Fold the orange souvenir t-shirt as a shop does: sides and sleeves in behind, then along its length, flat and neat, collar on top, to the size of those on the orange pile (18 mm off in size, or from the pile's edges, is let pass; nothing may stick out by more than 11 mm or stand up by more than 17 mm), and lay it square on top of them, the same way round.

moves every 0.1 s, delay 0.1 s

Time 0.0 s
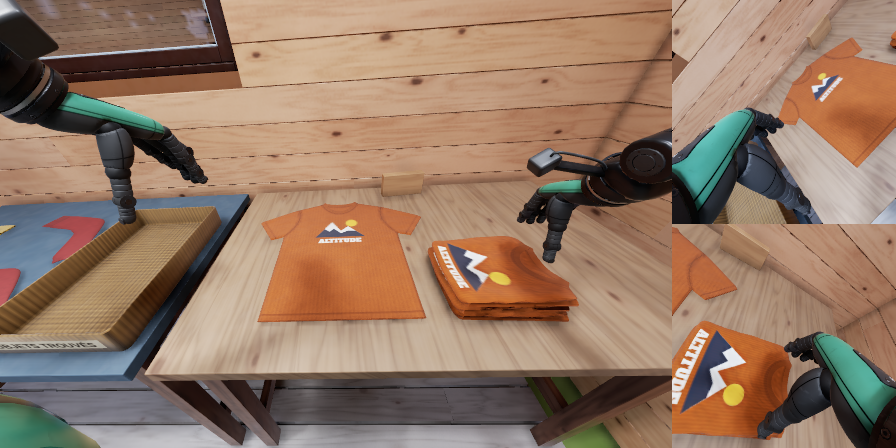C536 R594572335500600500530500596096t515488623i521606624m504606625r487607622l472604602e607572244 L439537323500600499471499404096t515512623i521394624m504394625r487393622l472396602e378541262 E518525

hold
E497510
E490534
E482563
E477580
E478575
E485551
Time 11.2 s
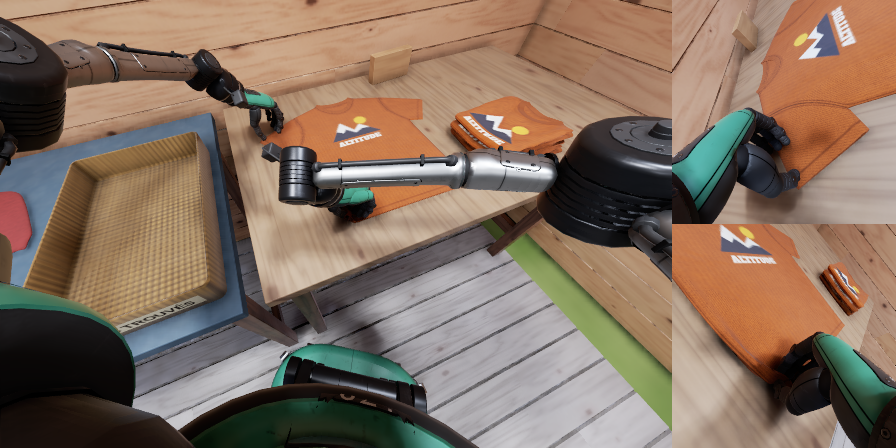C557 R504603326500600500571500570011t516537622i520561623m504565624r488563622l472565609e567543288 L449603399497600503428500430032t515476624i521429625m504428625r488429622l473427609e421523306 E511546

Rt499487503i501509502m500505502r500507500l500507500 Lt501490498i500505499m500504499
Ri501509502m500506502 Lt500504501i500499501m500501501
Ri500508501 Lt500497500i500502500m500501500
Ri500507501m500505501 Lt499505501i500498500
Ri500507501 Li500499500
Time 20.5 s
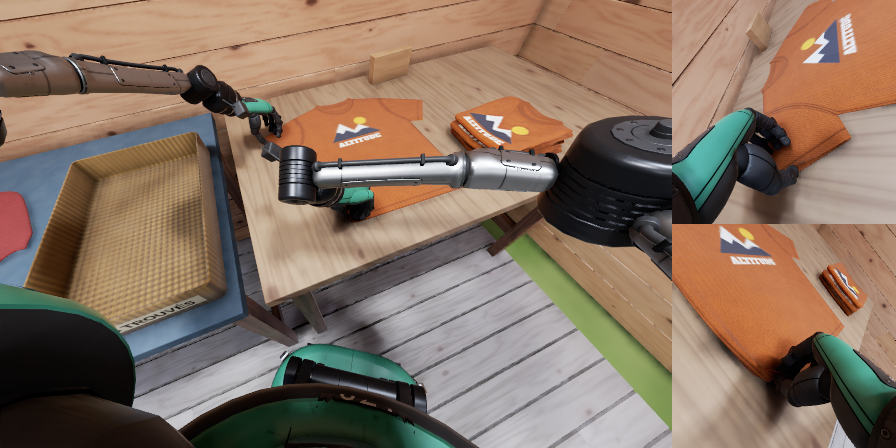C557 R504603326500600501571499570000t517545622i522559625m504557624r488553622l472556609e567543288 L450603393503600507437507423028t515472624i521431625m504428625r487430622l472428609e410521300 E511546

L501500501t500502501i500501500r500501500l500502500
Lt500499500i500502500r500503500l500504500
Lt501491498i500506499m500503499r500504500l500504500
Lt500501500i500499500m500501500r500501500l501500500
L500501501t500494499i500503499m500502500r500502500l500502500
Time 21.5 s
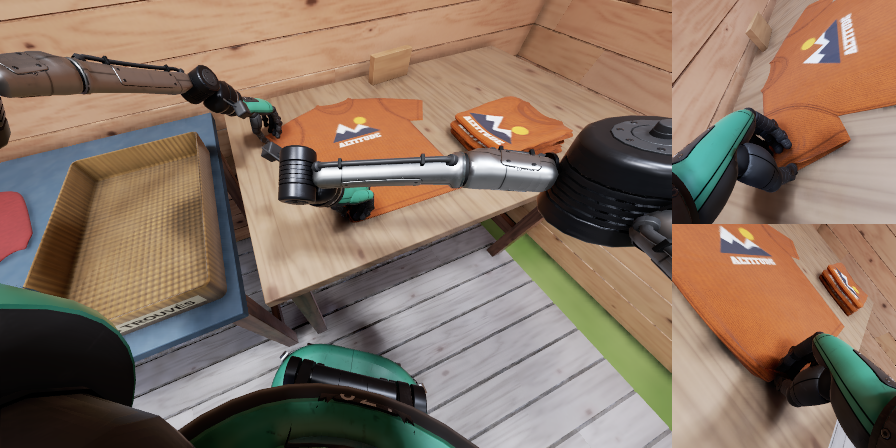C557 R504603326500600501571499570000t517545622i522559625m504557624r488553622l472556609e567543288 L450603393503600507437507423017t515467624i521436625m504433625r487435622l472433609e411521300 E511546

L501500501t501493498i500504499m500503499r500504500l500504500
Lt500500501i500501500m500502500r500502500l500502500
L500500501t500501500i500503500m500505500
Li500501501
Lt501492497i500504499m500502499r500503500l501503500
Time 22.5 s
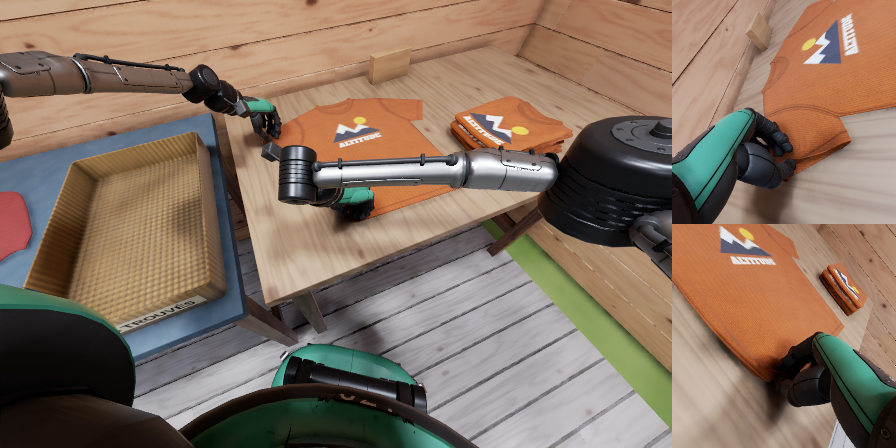C557 R504603326500600501571499570000t517545622i522559625m504557624r488553622l472556609e567543288 L451603394503600507437507423004t516460623i521443624m504440625r487443622l472441610e411521301 E511546

Lt499505502i500498501m500501501r500498500l500498500
hold
Lt499504501i500498501m500499501r500501500l500502500
Lt501494498i500503499m500501499r500504500l500505500
Lt500498500i500502500m500503500r500503500l500503500
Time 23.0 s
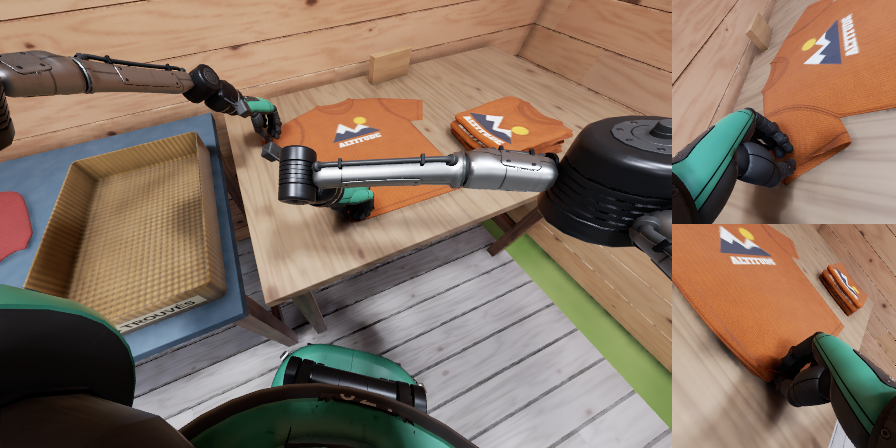C557 R504603326500600501571499570000t517545622i522559625m504557624r488553622l472556609e567543288 L451603394503600507437507423007t515463624i521441625m504441625r487443622l472442610e412522301 E511546

L501500501t500497500i500504500m500505500r500506500l501506500
Lr500506500l501506500
Lt500497501i500504500m500505500l500506500
Li500505500m500505500r500505499l500505499
Lt500496500i500505500m500505500
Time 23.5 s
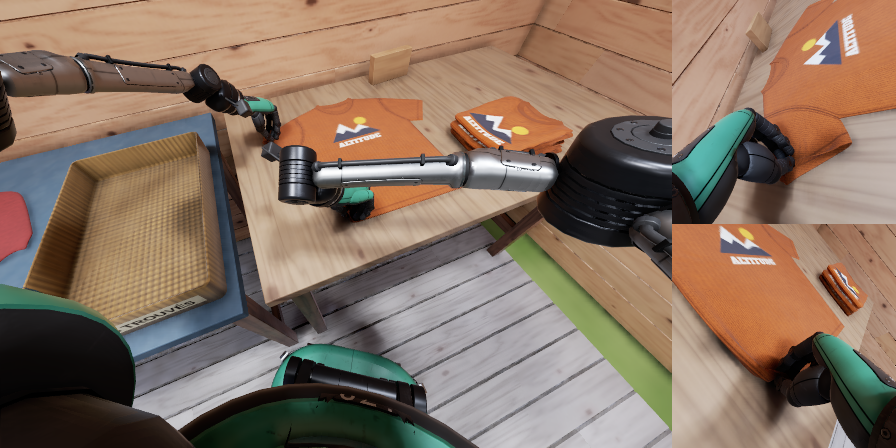C557 R504603326500600501571499570000t517545622i522559625m504557624r488553622l472556609e567543288 L451603394503600507437507423000t515459625i521447626m504448626r487451622l472450610e412522301 E511546

Lt500494500i500505500m500506500
Li500506499r500501500
Lt501492497i499506498m500502499
Lt502477491i498514494m501507496
Lt504466484i497519491m501510494
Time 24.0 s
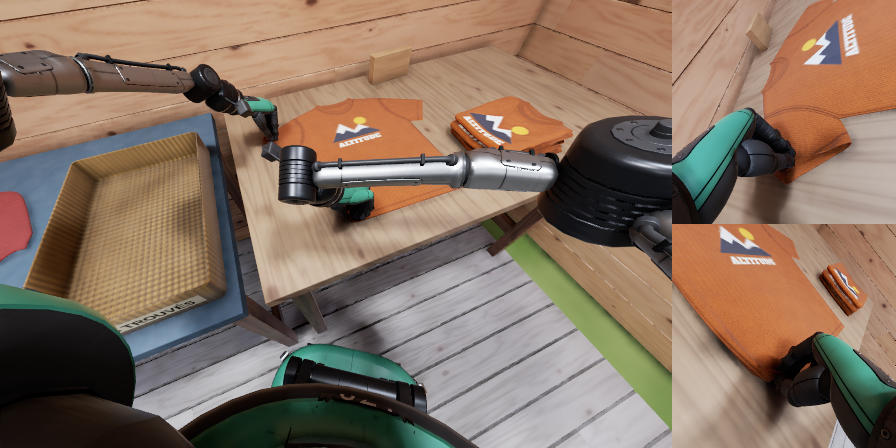C557 R504603326500600501571499570000t517545622i522559625m504557624r488553622l472556609e567543288 L451603394503600507437507423000t515457625i521449626m504452626r487453621l472451609e412522301 E511546

Lt505464483i498521490m501511495
Lt505465483
Lm502509495
hold
hold
R500500500 L500497500
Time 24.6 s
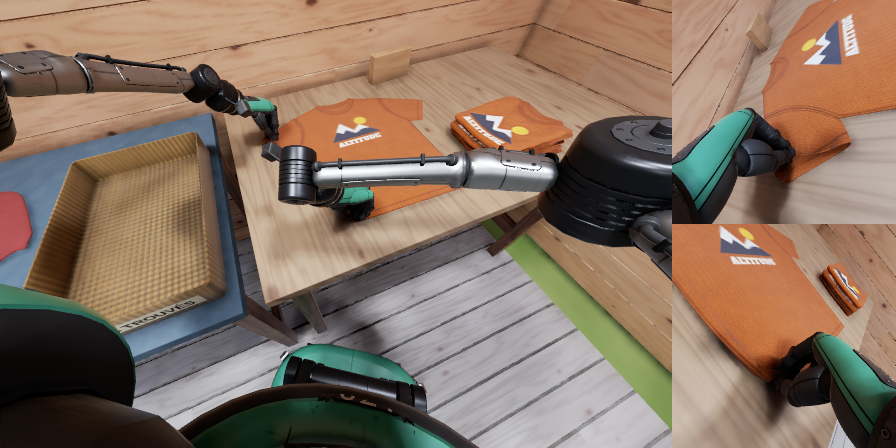C557 R504603326500600501571499570000t517545622i522559625m504557624r488553622l472556609e567543288 L451603394503600507437507423000t515452624i522448626m505453626r487453621l472451609e412522301 E511546

R500497500 L500493500
R500493500 L501488500e497496498
R501488500l501499500 L502485499e496494496
R501486500e502489501 L503481499e498492497
R502485500e502485501 L504480499t500502501i499504499m499498500r500498500l500499500
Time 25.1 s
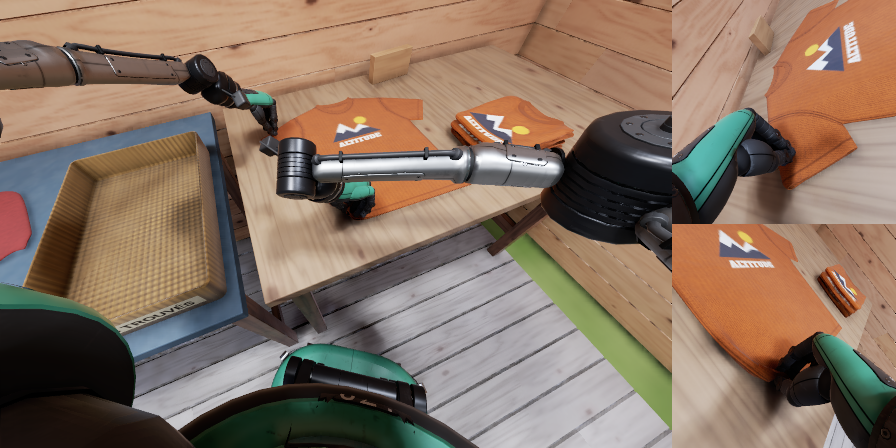C557 R504599326500600500571500570000t517546622i522559625m504556624r488553622l473555609e568540288 L452597394503600507437507423000t515452624i522448626m505453626r487453621l472451609e411519299 E511546

R502484501e502483501 L505480499t500504500i499502499m499497500r500496500l500496500
R503485501e503484501 L506481498m499497500
R504486501e504485500 L506482499
R505488501e503485500 L506484499t501495498i499506498m500500499
R504490501e502486500 L505487499t501494497i500506498
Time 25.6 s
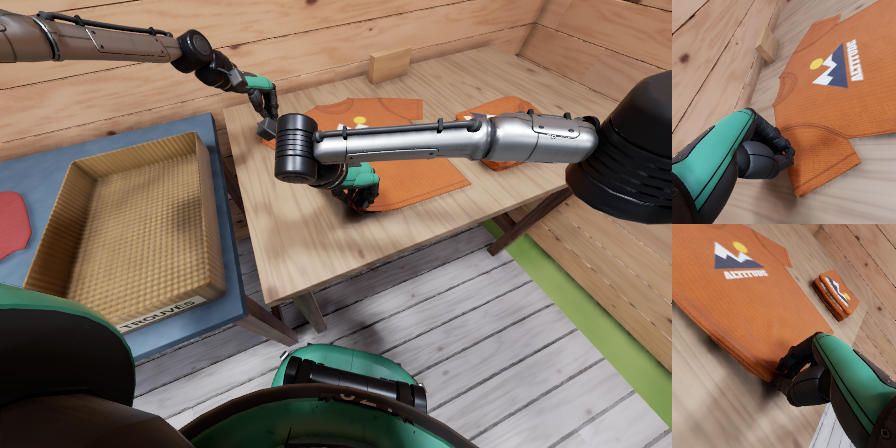C557 R506592326500600500571500570000t517546622i522559625m504556624r488553622l473555609e569533288 L455588394503600507437507423000t515456624i521447626m504451625r487449621l472447609e411513298 E511546

R503493501e502488500 L504490499t500498499i500503499m500499500
R502495501e500492500 L502494500
Lt500498499
hold
hold
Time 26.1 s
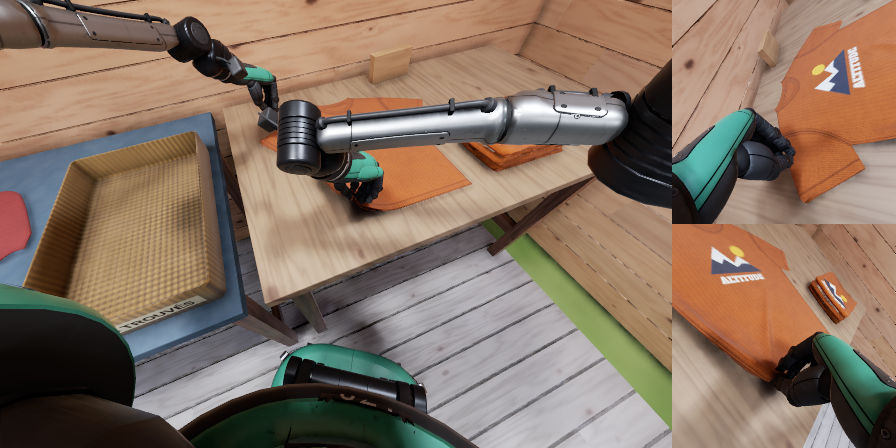C557 R507590327500600500571500570000t517546622i522559625m504556624r488553622l473555609e570529288 L456585393503600507437507423000t515456624i522448626m504451625r487449621l472447609e411512298 E511546

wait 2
L499503502i500503499
L497507503499500500500t500500499i500502499m499498500r500499500l500499500
L496509504499500501500t500507500i500495500m499492501r500494500l500494501
L496510504499500501500t500506500i500497500m499494501r500497500l500496500
L496509504t500510501i501491501m500491501r500492500l501493500
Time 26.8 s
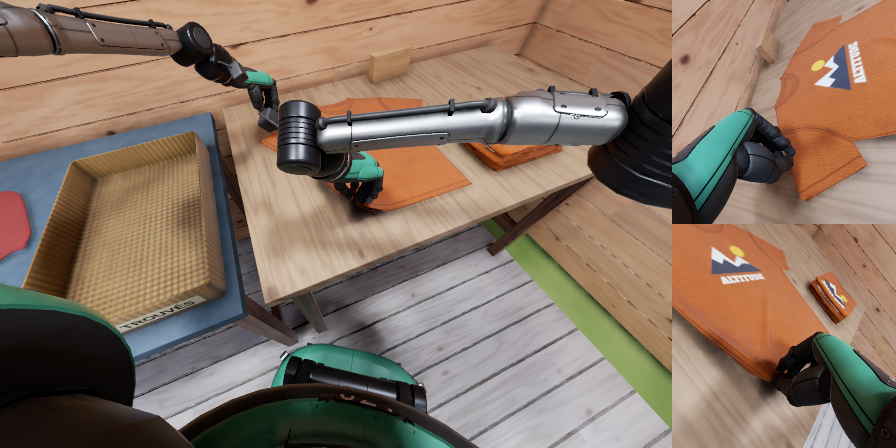C557 R507590327500600500571500570000t517546622i522559625m504556624r488553622l473555609e570529288 L454589395502600506436506423000t514461623i522445626m503445625r487445621l472443609e412514299 E511546

L496509503499500500500t500505500i500496500m501496500r500497500l500497500
L497508503499500501500t500508501i499492500m501492500r500492500l500493500
L497509503499500501500t500502500i499498499m500498500r500497500l500497500
L498508503t500507500i499493499m500493500r500493500l500492500
L497508503499500501500t500502500i500498500m500498500r500498500l500497500
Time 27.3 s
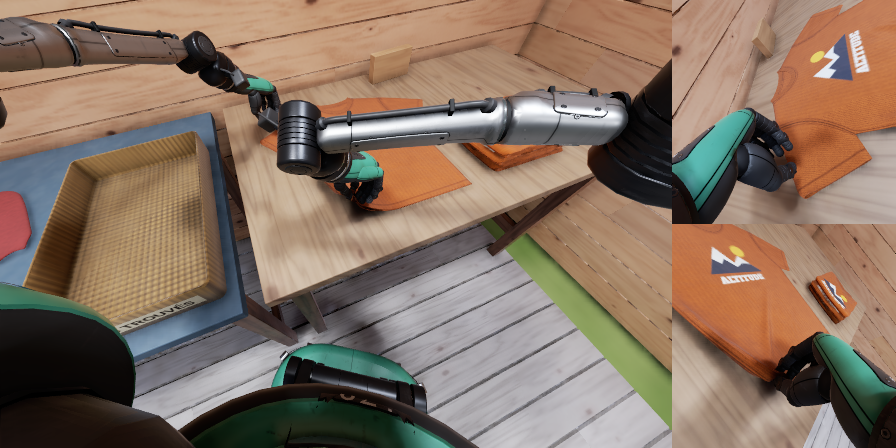C557 R507590327500600500571500570000t517546622i522559625m504556624r488553622l473555609e570529288 L452593396501600504436504423016t514469624i521438625m504438625r487438621l472436609e414518301 E511546

L498508502t501507500i500493500m500493500r500493500l500492500
L498509501t501502500i500498500m500498500r500497500l500497500
L499509501499500500500t501507500i500493500m500493500r500492500l500492500
L499508501t500502500i500498500m500498500r500498500l500498500
L500508500t500507500i500494500m500493500r500493500l500494500
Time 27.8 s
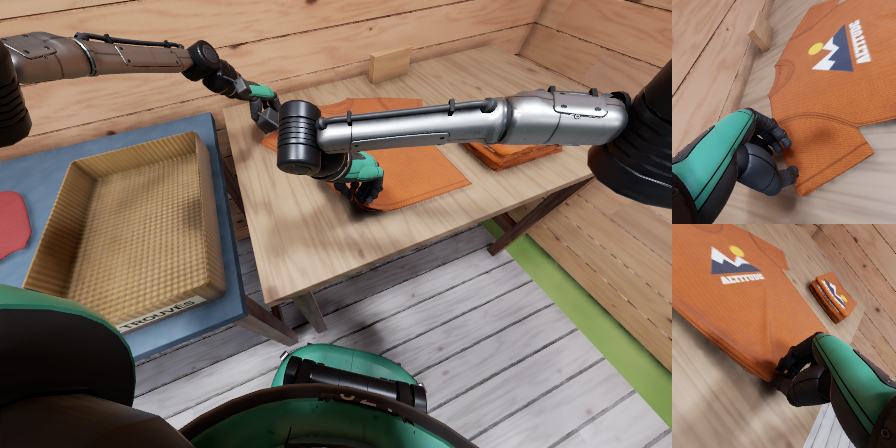C557 R507590327500600500571500570000t517546622i522559625m504556624r488553622l473555609e570529288 L452598397500600502436502423031t515476624i521430626m504430625r487429621l472427609e416521303 E511546

L500507500500500501500t500508500i500493500m500493500r500493500l500493500
L500508500
L500508500
L500508499
L500507500e504501502
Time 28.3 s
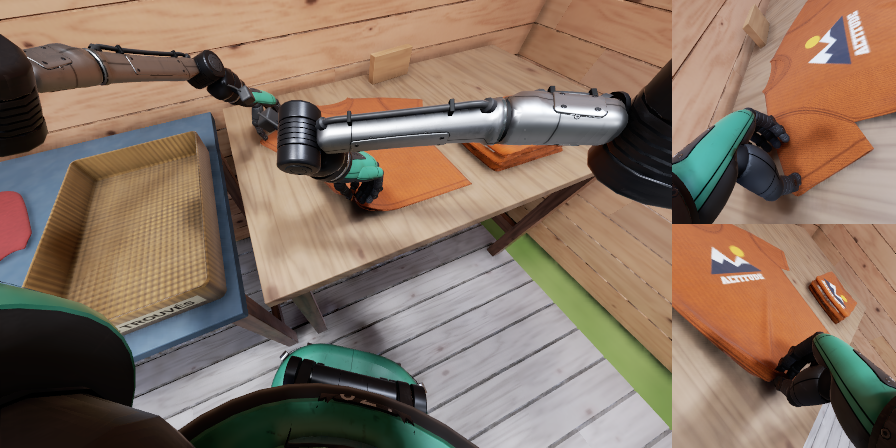C557 R507590327500600500571500570000t517546622i522559625m504556624r488553622l473555609e570529288 L452602397500600502436501423045t515484624i521423625m504423625r487423621l472420609e416523303 E511546

L500507500e505500502
L500506500e505499502
L500505499
hold
hold
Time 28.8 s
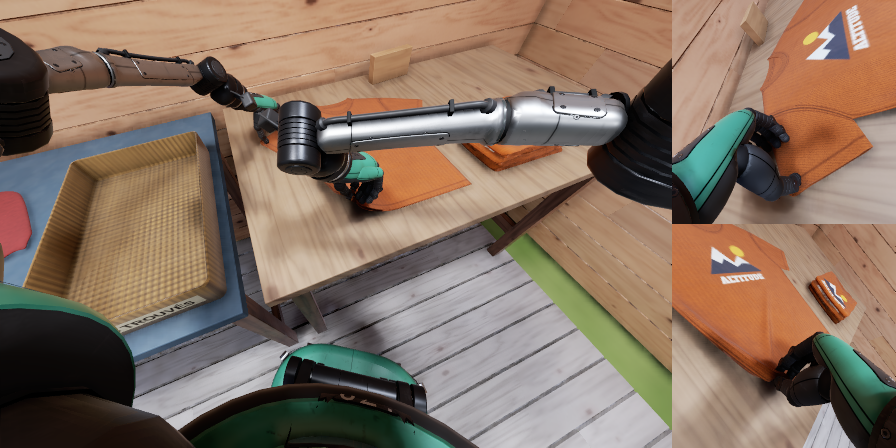C557 R507590327500600500571500570000t517546622i522559625m504556624r488553622l473555609e570529288 L452604398500600502436502423046t515484624i521423625m504423625r487422621l472420609e418523304 E511546

Lt500500501
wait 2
Lt501500500
L500504500t501499500i500501500m500501500
Lt501495500i500503500m500502500r500506500l500506500
Lt501486498i500507499m500504499
Lt502476495i499511498m501506498r500506500l500506500
Lt502478495i499511498m501506499r500504500l500504500
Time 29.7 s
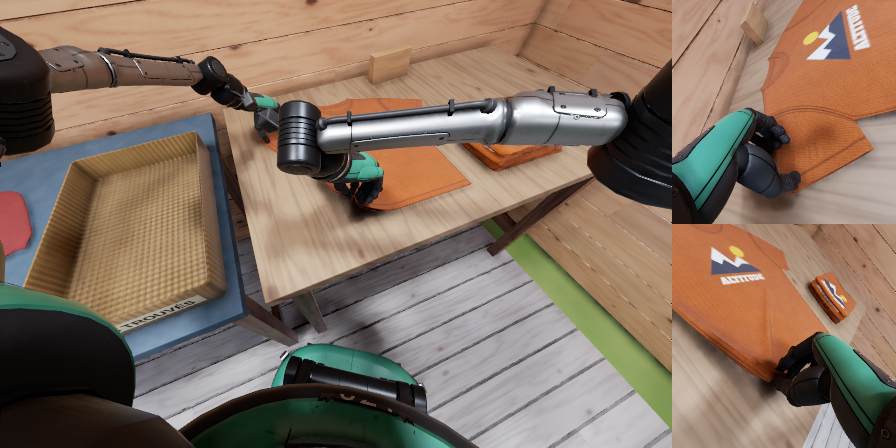C557 R507590327500600500571500570000t517546622i522559625m504556624r488553622l473555609e570529288 L452604398499600502436501423030t515473623i521429625m504427625r487428621l472426609e419524305 E511546

Lt502483495i500510498m500507499r500504500l500504500
L499502499t500495499i500506499r500505500l500505500
Lt499503502i500502500m500503500r500505500l500505500
Lt499508503i500499501m500501501r500505500l501505500
Lt499507503
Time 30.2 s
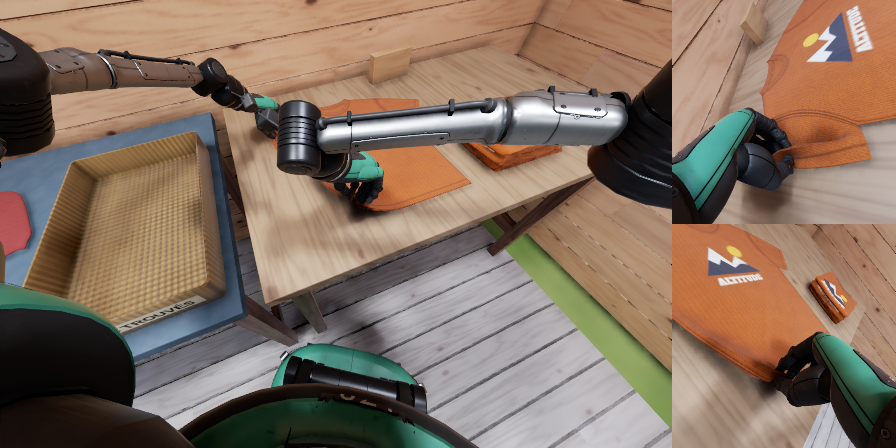C557 R507590327500600500571500570000t517546622i522559625m504556624r488553622l473555609e570529288 L452604398500600503436502423011t516462621i521437623m504434624r487435621l472433609e418524304 E511546

Lt499507502i500498501m500499501r501500500l501500500
Lt499509502i500495501m500498500r500496500l500496500
Lt499511502i500494501m500497501r500494500l500494500
Lt499510502i500494501m500497501r500495500
Lt500509502i500496501
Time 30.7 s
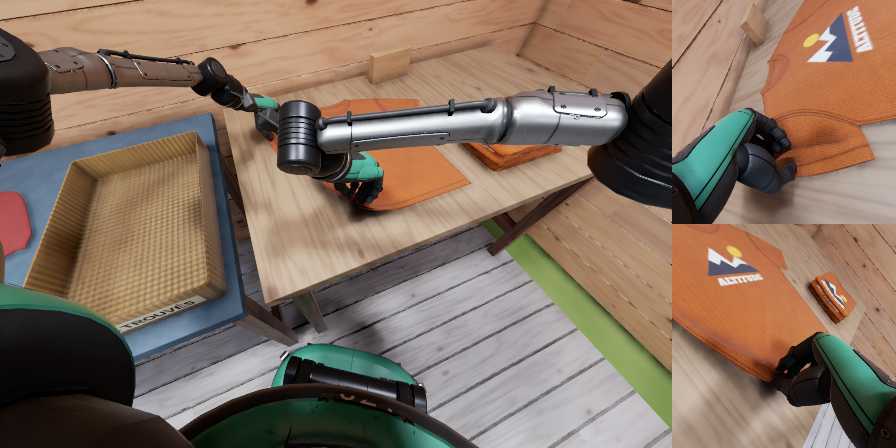C557 R507590327500600500571500570000t517546622i522559625m504556624r488553622l473555609e570529288 L452604398500600503436502423024t515471623i521432625m504431625r487431621l473429609e418524304 E511546

Lt500503501i500500501m500501500r500501500l500501500
Lt501497500i500501500r500505500l500505500
Lt501488497i500506499m500504499
Lt502480494i500510497m500505498r500504500l500504500
Lt502479493i500511497m500506498
Lt502479491i500512496m500507498r500502500l500502500
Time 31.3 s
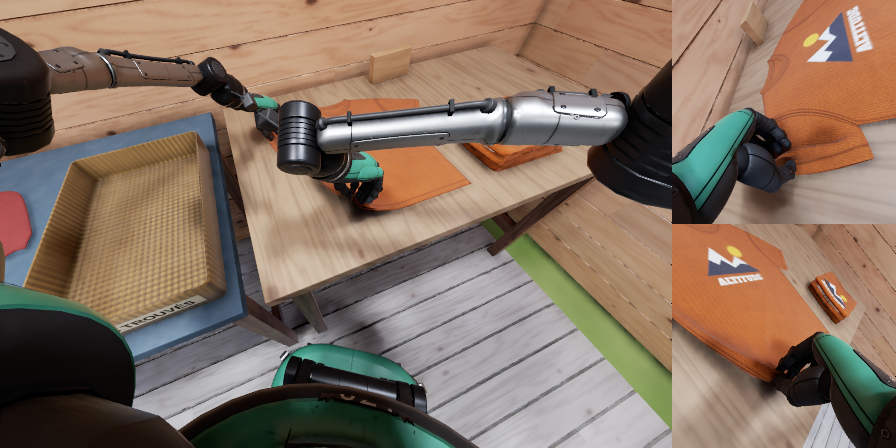C557 R507590327500600500571500570000t517546622i522559625m504556624r488553622l473555609e570529288 L452604398500600502436502423007t516459620i521438624m504435624r488436621l473434609e418524304 E511546

Lt501487495i500509498r500502500l500502500
Lt501487494i499510497m500505499r500503500l500503500
Lt501486494i499511497m500505499r500503500l500503500
Lt501488495r500503500l500503500
Lt501491497i500509498m500503500r500503500
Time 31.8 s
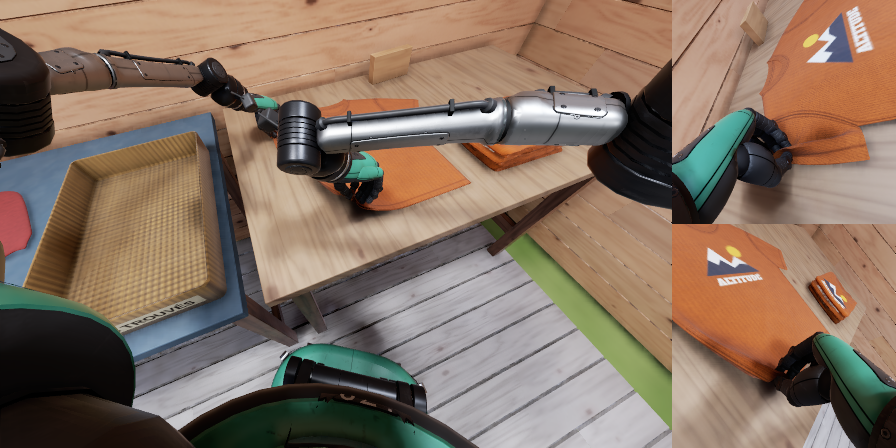C557 R507590327500600500571500570000t517546622i522559625m504556624r488553622l473555609e570529288 L452604398500600503436502423000t516454620i520439624m504441623r488440621l472438609e418524304 E511546

Lt500495498i500507498l500502500
Lt500499500i500505499m500501500r500502500l500502500
Lt500501501i500504499m500501500l500502500
Lt499505502i500501500m500499500r500501500
Lt500499500i500504499m500501500
Lt501488495i500509498m500504499r500501500
Lt503478489i500514495m501506498
Lm501506498l500501500
Lt502479490i499514495r500501500
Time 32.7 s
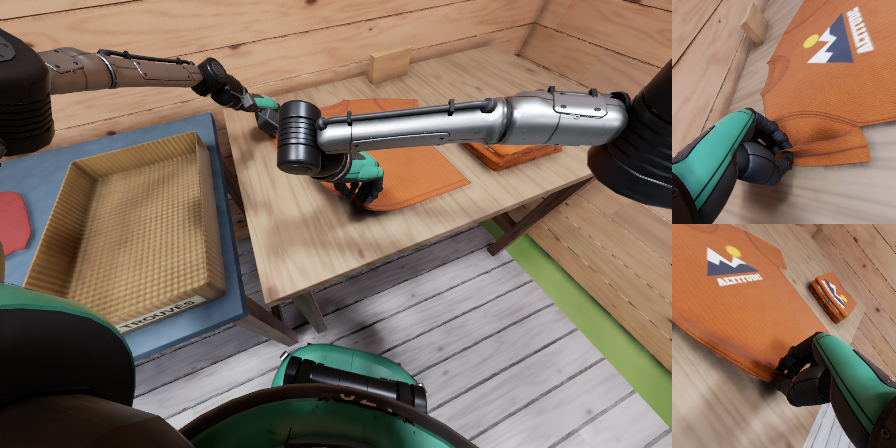C557 R507590327500600500571500570000t517546622i522559625m504556624r488553622l473555609e570529288 L452604398500600503436502423000t517455621i521441624m505443624r488443621l472441609e418524304 E511546

Lm500506498
Lt502479489i499515495r500501500l500501500
Lt502479489m500507498r500502500l500502500
Lt502478489i499516494
hold
Li499516494m500507497r500501500l500501500
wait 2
Lt503477488i499517494
L501500499
R500499500 L502495500r500501500l500501500
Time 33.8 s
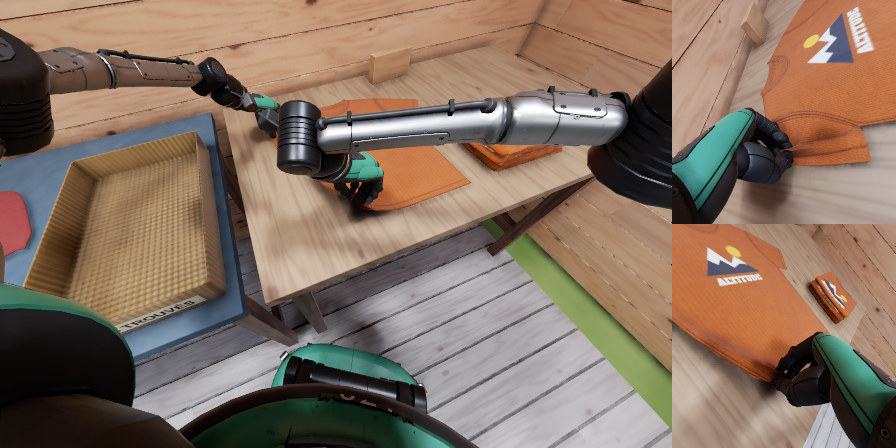C557 R507590327500600500571500570000t517546622i522559625m504556624r488553622l473555609e570529288 L452604398500600503436502423000t517455622i521441625m504444624r488446621l472444609e418523304 E511546

R500498500 L504489501m501507497
R500496500 L505483502
R501496500 L506480501499499500500i498517493e499495499
R502495500500499500500 L506478501e498495498
R502494500 L506476502e499493498
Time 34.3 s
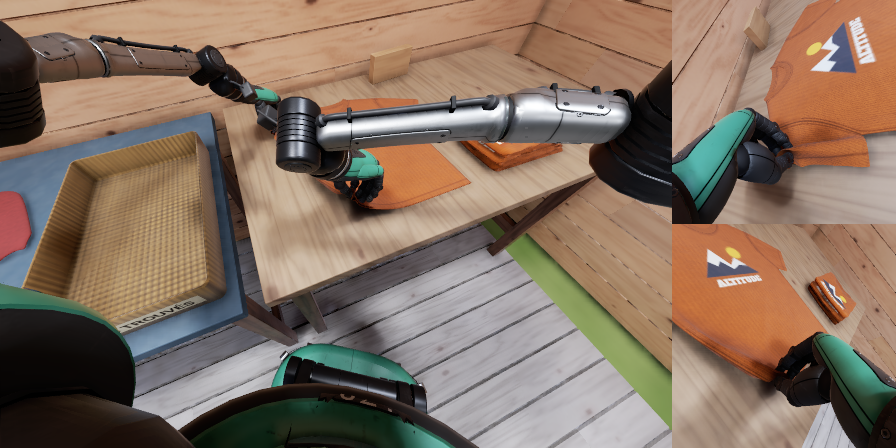C557 R507589327500600500571500570000t517546622i522559625m504556624r488553622l473555609e570528288 L454598398500600501437501423000t516455622i520441625m504444624r488447621l472445609e418521304 E511546

R502493500500499500500 L507474502e500492499
R504491500 L508472501499499500500
R505490501500499500500 L507470501
R505489500 L507468500
R505487500500499500500e505489498 L506467500499499500500
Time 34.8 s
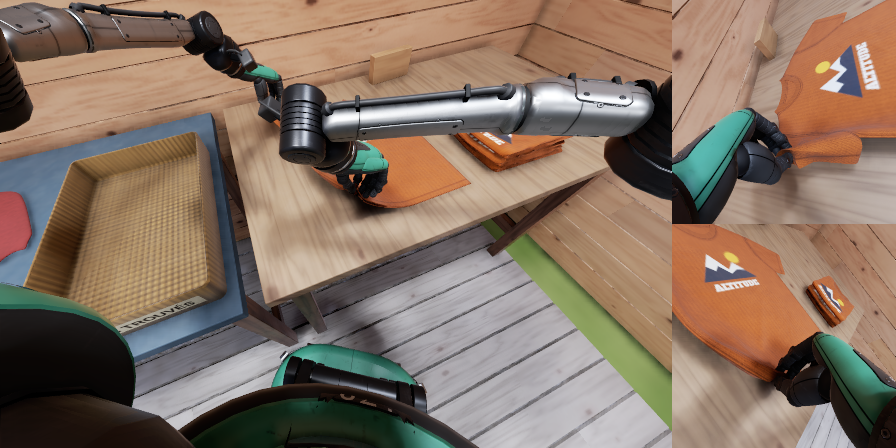C557 R509585327500600500570500572000t517546622i522559625m504556624r488553622l473555609e573526287 L457584399500600501438500422000t516455622i520441625m504444624r488447621l472445609e419515303 E511546

R506485501500498500500e506483497 L506466499499498499500
R508483501500497499500e509480495 L504465498500496499500e497487493
R510481500501495498500e511482494 L504463495501495498500
R512476499501493498500e513484493 L503460493502493497500
R515472499502492497500e517479490 L505460489501493497500
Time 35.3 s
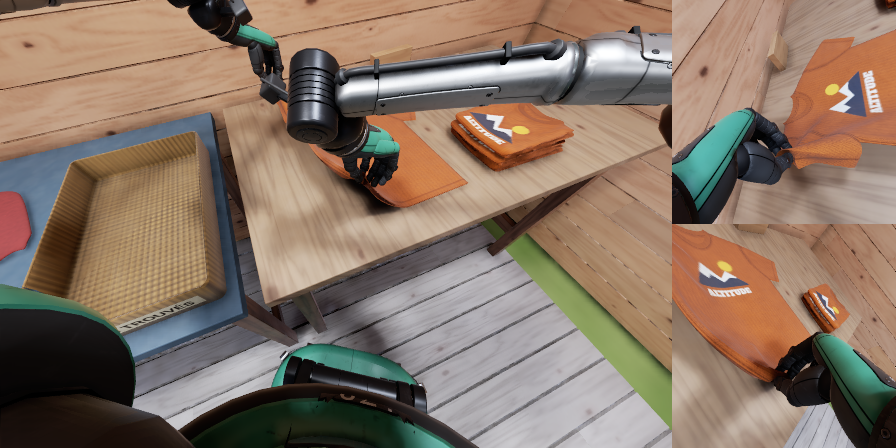C557 R512577327502600501566498575000t517546622i522559626m504556624r488553622l473555609e577518285 L460567398502600501442502418000t516455622i520441625m504444624r488447621l472445609e417507299 E511546

R519469498502492497500e519471486 L506459486501492497500e490479486
R521466497502492497500e521470483 L507458484502492497500e488480484
R522464496501492497500 L507458483502491497500e488481482
R521463495502491497500 L507459481502491497500e492478482
R521464496502491496500 L507460480502491497500e494476480
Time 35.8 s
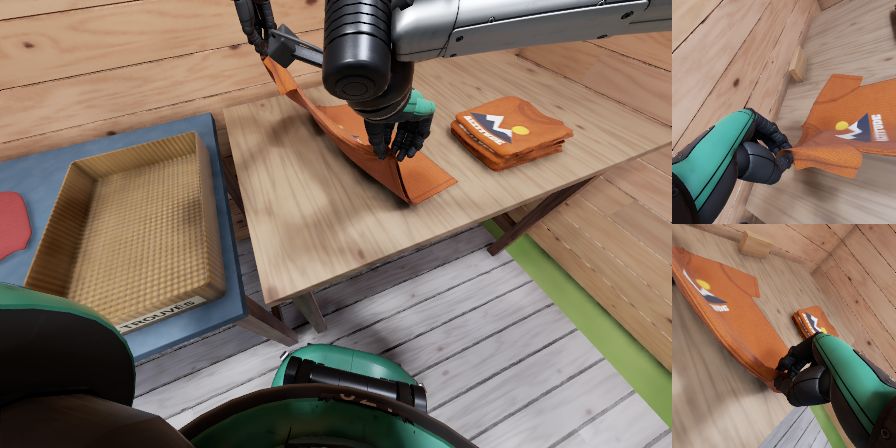C557 R522560326506600505554493584000t517546622i522559626m504556624r488553622l473555609e588506277 L463546391507600505455507411000t516455622i520441625m504444625r488447621l472445609e412496291 E511546

R521466495503491496500 L507461479503491496500
R520467494503490496500 L506461478503490496500e491481477
R519467492504489496500 L505463475504490496500e489485477
R519466492504489496500 L504463473504490497500e489486476
R520467491504490496500 L504465471504490496500
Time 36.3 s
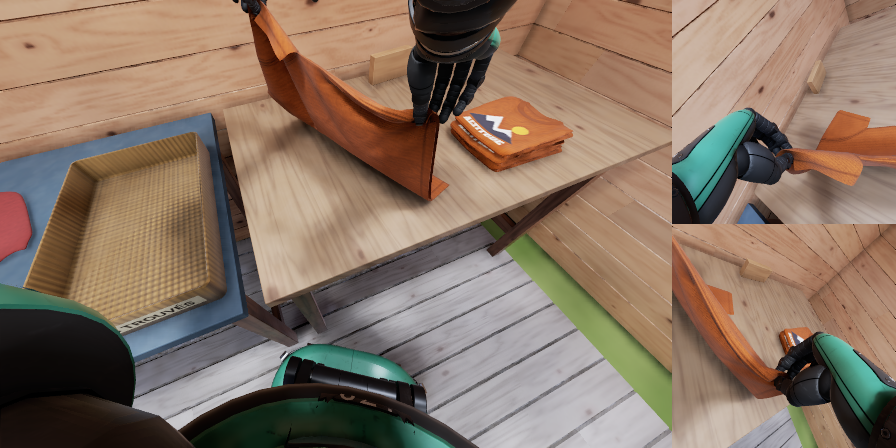C557 R532544324511599512538484591000t517546622i522559626m504556624r488553622l473555609e600500266 L466527380511599512471515405000t516455622i520441625m504444625r488447621l472445609e407487279 E511546

R520467491504490497500 L504465470504489496500
R519469490505490497500 L504467469504489496500
R519469490505490496500 L504467469504490497500
R519470490504490496500 L505469469503490497500e494493479
R518471490504490496500 L505470470503490497500e494496483
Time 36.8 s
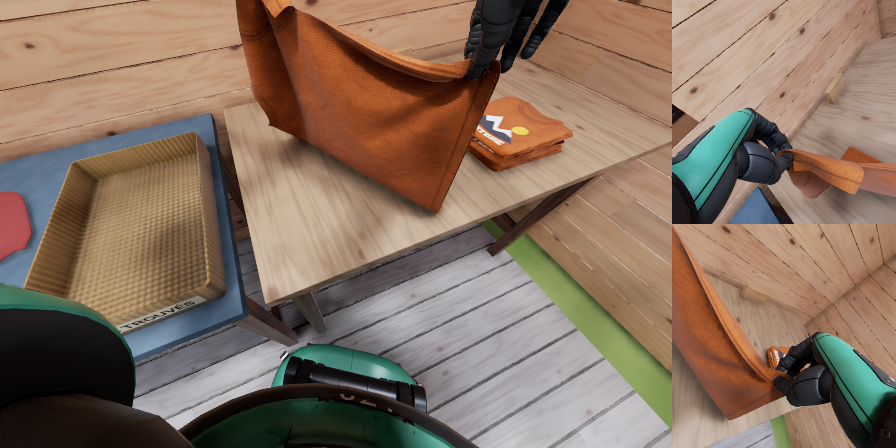C557 R542528320515596522520475595000t517546622i522560626m504556624r488553622l473555609e611500254 L469510366514596522490524403000t515455622i520441625m504444625r488447621l472445609e404480266 E511546

R518473491504491497500 L506472471504491497500e496495482
R517474491504492498500 L507473471504492497500
R517475490504492498500 L508475471504492498500
R516476490505492498500 L508475471504492498500e499495488
R516477491505492498500 L507476472505493498500e499497490
